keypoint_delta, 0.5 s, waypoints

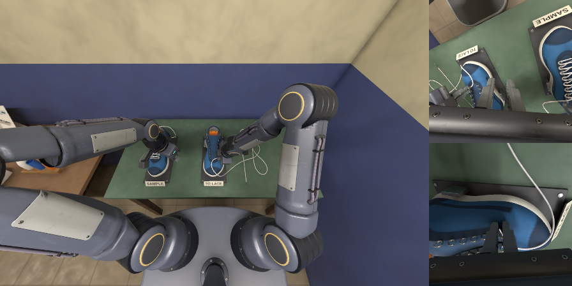R 31 694 403, -24 93 28, 6 31 -95, 7. L -175 544 316, 17 98 14, -88 9 47, 20. Base. Head 0 54. Camera 803, 0 81 59, 100 0 0

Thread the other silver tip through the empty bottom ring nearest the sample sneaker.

R517495501502503492501499506 L538512498492501493494502498
